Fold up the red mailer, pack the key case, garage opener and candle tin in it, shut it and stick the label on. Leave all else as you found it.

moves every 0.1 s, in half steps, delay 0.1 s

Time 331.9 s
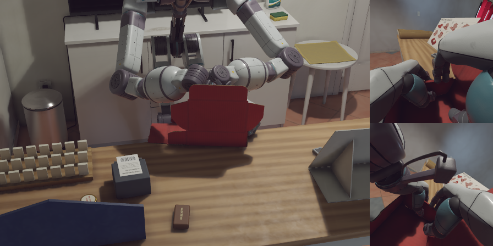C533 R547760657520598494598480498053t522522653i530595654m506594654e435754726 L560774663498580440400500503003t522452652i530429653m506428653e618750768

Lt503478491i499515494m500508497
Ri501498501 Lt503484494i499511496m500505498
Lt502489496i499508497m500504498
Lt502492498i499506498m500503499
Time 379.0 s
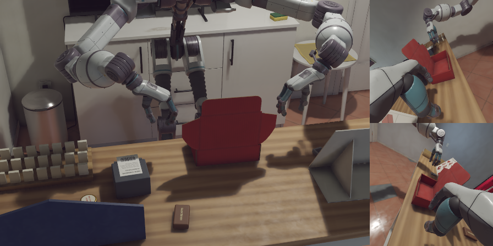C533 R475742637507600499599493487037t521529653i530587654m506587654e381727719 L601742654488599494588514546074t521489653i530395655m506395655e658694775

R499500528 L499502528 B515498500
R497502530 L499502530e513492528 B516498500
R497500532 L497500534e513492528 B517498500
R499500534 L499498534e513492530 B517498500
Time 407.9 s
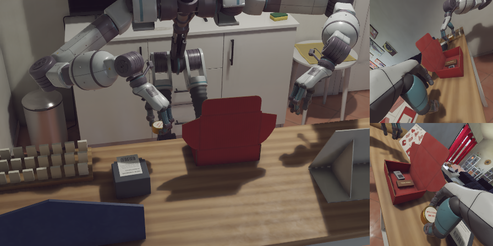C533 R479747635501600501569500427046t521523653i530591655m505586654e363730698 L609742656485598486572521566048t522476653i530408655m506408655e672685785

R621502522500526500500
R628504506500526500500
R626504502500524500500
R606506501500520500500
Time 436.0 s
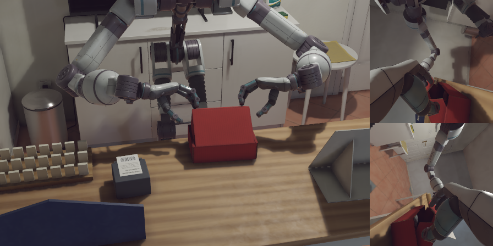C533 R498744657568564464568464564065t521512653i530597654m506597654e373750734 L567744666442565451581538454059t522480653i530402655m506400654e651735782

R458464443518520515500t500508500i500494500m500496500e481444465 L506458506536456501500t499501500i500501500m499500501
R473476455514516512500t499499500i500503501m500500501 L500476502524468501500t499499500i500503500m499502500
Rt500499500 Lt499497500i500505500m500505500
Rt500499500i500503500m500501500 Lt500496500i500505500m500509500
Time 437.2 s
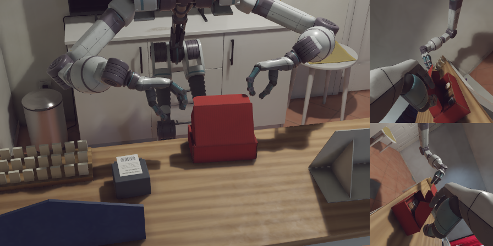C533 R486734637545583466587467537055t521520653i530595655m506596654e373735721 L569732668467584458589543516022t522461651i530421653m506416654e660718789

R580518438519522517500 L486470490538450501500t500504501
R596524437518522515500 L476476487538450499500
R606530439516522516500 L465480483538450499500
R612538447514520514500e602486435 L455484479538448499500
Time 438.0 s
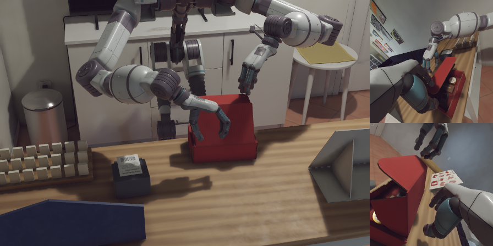C533 R523747615518596480598482504055t521520653i530595655m506596654e410730694 L558724663486599497548510587037t521471653i530413654m506413654e655708764

R558532492500504502500 L437492462540448499500e429482384
R528516497 L426492448540450497500e412478377
L422494440536452497500
L428494444530460497500
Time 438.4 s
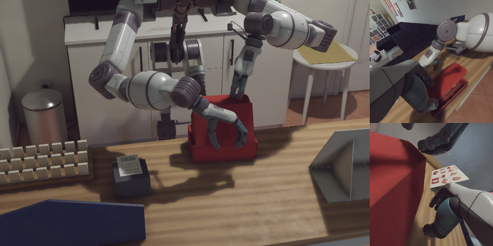C533 R536754613515597481599484500055t521520653i530595655m506596654e421731691 L543722654482596523508478597037t521471653i530413654m506413654e635703733

L449498459522472497500
R502500502500500500500 L475498481510486498500
hold
hold
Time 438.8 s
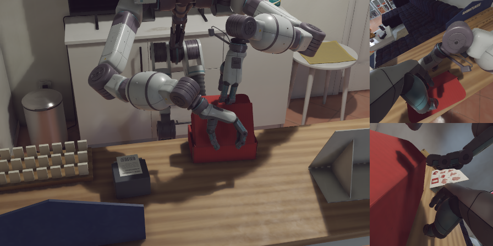C533 R535754612516597481599484500055t521520653i530595655m506596654e421732691 L534721647479592532491465593037t521471653i530413654m506413654e626701724

hold
hold
hold
R498502500 L498500496
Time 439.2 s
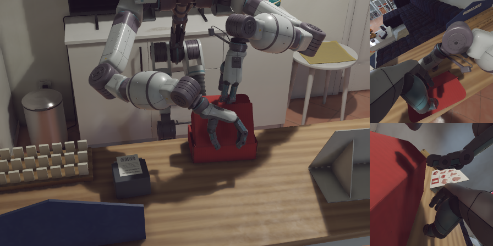C533 R535754613516597481599484500055t521520653i530595655m506596654e421732691 L534721647479592532491466593037t521471653i530413654m506413654e626701725

R498500500
R498500500
hold
hold
R500518510
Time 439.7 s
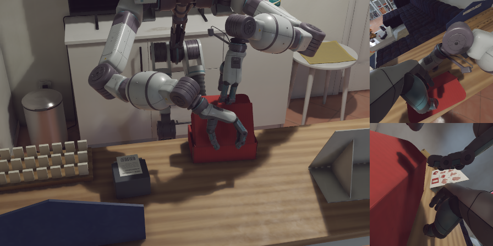C533 R535754613516597481599484500055t521520653i530595655m506596654e421732692 L534721647479592532491466594037t521471653i530413654m506413654e626701724

R501536520500502500500 L500504500
R499538528 L500520500494502498500
R499522528 L500538502488502496500
R499512520 L500542510482502495500
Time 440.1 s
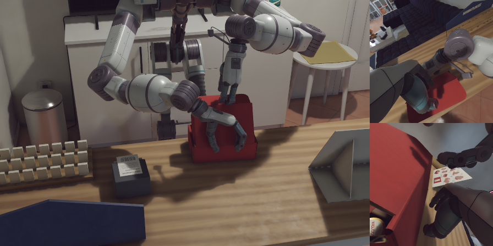C533 R535760616515597481599484499055t521520653i530595655m506596654e419735694 L534722647480593530491467594037t521471653i530413654m506413654e626702725

L498536516476502495500
R500500502 L499528522470502493500e533518535
L497526528464500493500e535518539
L497522526456500491500t500499500
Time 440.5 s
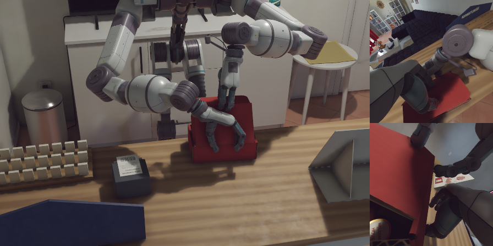C533 R535761619515597480599484500054t521521653i530595655m506596654e417737695 L534731649484598514491484598038t521472653i530413654m506413655e631707730

L497522522452500491500
L499522518448500494500
Rt502499500 L498524516448498494500
L498526516448498494500e519550549
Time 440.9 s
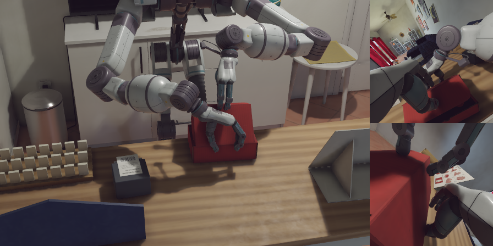C533 R535761619515597481599484500054t520521653i530595655m506596654e417737695 L533735653491597476491524597038t522472654i530413654m506413655e638716742

L498528516448500494500t500498499e516552552
Rt503500500 L498534516446500496500e512562558
L500538516446500496500e506570560
L500542516446500496500e502572562
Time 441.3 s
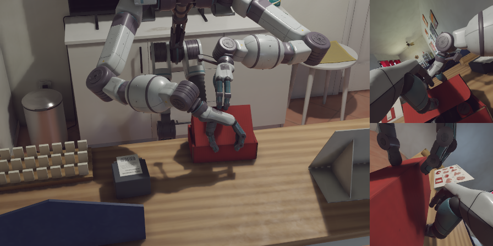C533 R535761619515597481599484500055t520520653i530595655m506596654e417736695 L533739654495584445492554584037t522471653i530413654m506413655e640724750

L499548518448500496500t499499500e496572562
L499554520456500497500t499499501e494564556
L499556522472500497500
L498542514500494496500t500500501
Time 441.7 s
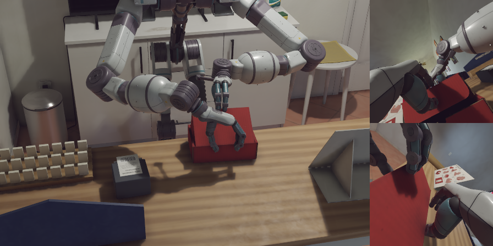C533 R535761619515597481599484500054t521521653i530595655m506596654e417737695 L533748659497558418495582558036t521469653i530413654m506413655e640741765

Rt503499500 L496524508526488495500t499501500
L496512502544488495500e483484454
L496510504552492494500t500501500m500501500e486472446
Rt503500501 L498506504554496498500e489466450
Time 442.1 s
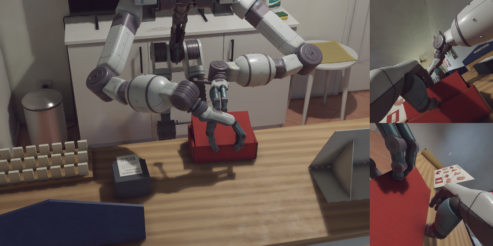C533 R535761619515597481599484500055t521520653i530595655m506596654e418736695 L532753661503569428493572569037t521470653i530412654m506412655e637741761

L500508504554498502500i500501500m500502500
L500512502554500504500
L500522502552500504500e491472460
Rt501500500 L500524502540500503500
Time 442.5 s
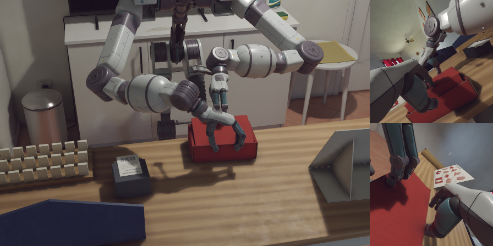C533 R535761619515597481599484500055t523520654i530595655m506596654e417736695 L532756664503593463492537593038t521471653i530413654m506412655e635733749

L500526502526500503500
L498516500514500502500m500503499
hold
Rt500500499
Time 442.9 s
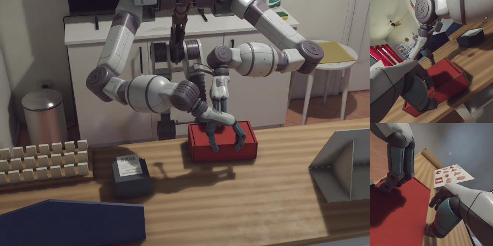C533 R535761619515597481599484500055t523520654i530595655m506596654e417737695 L532760664502598479491521597037t521471653i530413654m506413655e634732747

L500504502
Lm501502500
hold
L500504500
R502500500t499500500
hold
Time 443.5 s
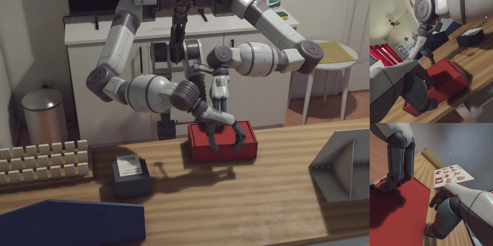C533 R535761619515597481599484500055t522520653i530595655m506596654e418737695 L532760664502598479491521597037t521471653i530413654m506414654e634732747

hold
Lm500501500
R500500500
R500488500t500503500i500498500m500498500 L500494500t500496500i500503500m499504500
R498468500t500506500i500496500 L500474498t500494500i500505500m500505500
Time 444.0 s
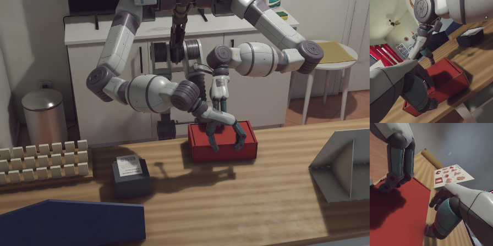C533 R535761619515597481599484500055t521520653i530595655m506596654e418737695 L532760664502598479491521597036t521471653i530413654m506414654e634732747

R486450500500506496500t500500501i500499500m500499500 L500454494500502500500t500494500m500505500
R468446501500516492500t500502500i500498500m500499500e458486507 L504442490500504500500t500495500i500505500m500505500e506468484
R440446502498528488500t500499500i500501500 L514450484502514500500t500495500i500505500m500505500e524458499
R412440501496538484500 L527468475504532498500t500495500i500505500m500505500e545452523
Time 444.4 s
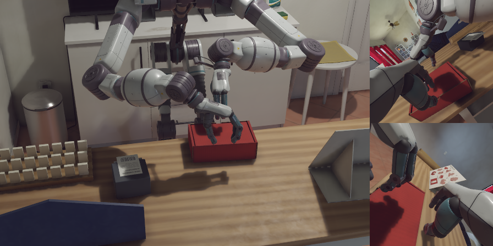C533 R529749619518596478597479489049t521524653i530592655m506593654e409734696 L533750662501598480496520598021t521463654i530421655m506422654e636726745

R392444503493546480500i500501500 L541486467504548496500t500495500i500505500m500505500e561450544
R380454504493550478500 L553492462504558496500t500495500i500505500m500505500
R374474504493550478500 L555496460504562496500t500495500i500505500m500505500
R370494502495548480500 L555496456504562498500t500495500i500505500m500505500
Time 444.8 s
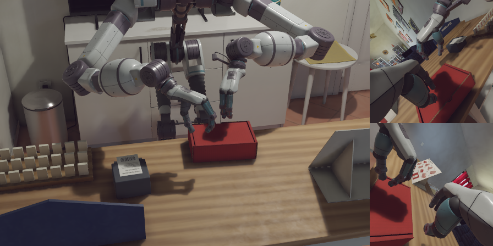C533 R508740619522592468586466461050t521523653i530593655m506593654e391735706 L541748656498599484529516594010t521457654i530426655m506427654e644718751

R370506502495546482500 L555496456506560498500t500495500i500505500m500505500
R374510500495544482500 L553496456506558498500t500495500i500505500m500505500e516452502
R376512502493544482500 L551496459506556498500t500495500i500506500m500505500e506462490
R376512502493544482500 L551498459506556498500t500493497i500505498m500502499e491478476
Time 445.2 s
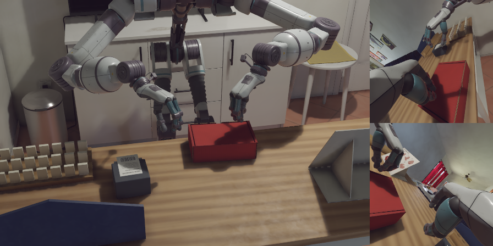C533 R481739619522588457563454438050t521523653i530593655m506593654e372740725 L552747648495599489567512573000t522451654i530432655m506434655e650707755

R374512502496544484500 L551498459506558496500t502480493i500514495m500507497
R374512500496546484500 L551496457506560496500t503471487i499519491m501510495
R378514500496544484500 L549498459506560496500t503478492i499515494m500507497
R400512501496536488500 L547500461506558496500t502488495i500510496m500502499
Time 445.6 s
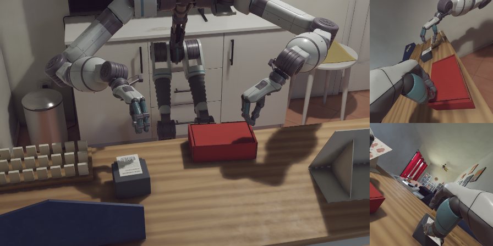C533 R455741619518583447534444424050t521523653i530593655m506593654e362746744 L563746640493600495592508539000t521446652i529435654m506439653e646705748

R428508500496526492500 L539500467506548496500t501495498i501505498m500499500
R464508499498514496500 L523502481504528496500t500501500i500501500m500498502
R488506498500506500500 L508502494t500500499m500499501
hold
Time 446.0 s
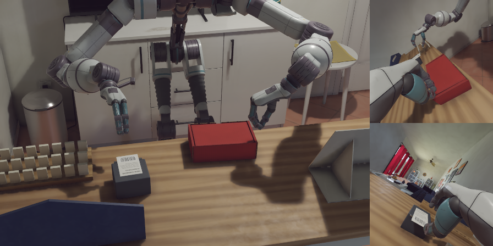C533 R443742619515581443519441421050t521523653i530593655m506593654e361752755 L569746634494600499599506512000t521448652i531434655m506437654e638705737

hold
hold
hold
hold
